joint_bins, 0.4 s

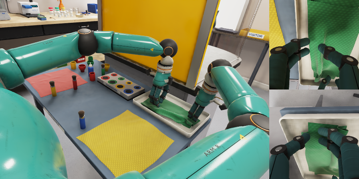R joints 114 45 -70 58 92 -81 -142, 694 -122 34, 13 17 -98, -99 2 -13, 16, tips 0 -17 146, 12 16 146, -12 16 147. L joints 126 34 -85 59 -78 89 52, 622 24 57, -1 -1 -100, 100 0 -1, 16, tips 0 17 145, 12 -16 147, -12 -16 147. Torso joints 343. Base. Camera 84 -307 470, 65 57 -50, 69 -72 7

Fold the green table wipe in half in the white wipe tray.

127 128 128 128 127 129 128 32 128 128 128 128 128 128 128 128 128 122 119 126 114 125 123 121 23 128 127 128 128 130 128 128 130 128 128 128 128 128
